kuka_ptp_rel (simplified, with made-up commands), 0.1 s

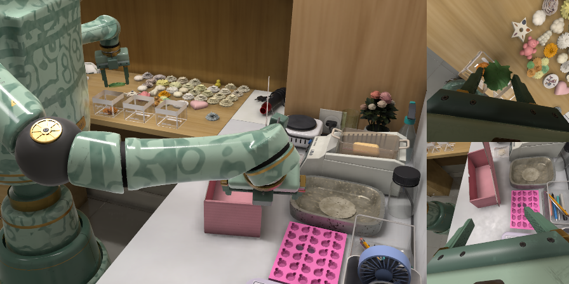R joints 68 35 -60 58 133 -94 -50, 577 -196 214, -3 67 -74, 100 3 -1, 110. L joints -45 11 63 121 73 -109 -76, 30 578 109, -2 21 -98, 94 34 6, 63. Torso joints 372. Camera 585 -892 684, -12 87 -47, 99 14 0

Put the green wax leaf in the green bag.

R: PTP_REL {A1 0.04, A2 0.06, A3 -0.01, A4 0.14, A5 0.01, A6 0.00, A7 0.10}
L: PTP_REL {A1 0.47, A2 2.59, A3 -1.87, A4 0.62, A5 4.10, A6 -3.13, A7 7.84}
L: GRIP(58.9)
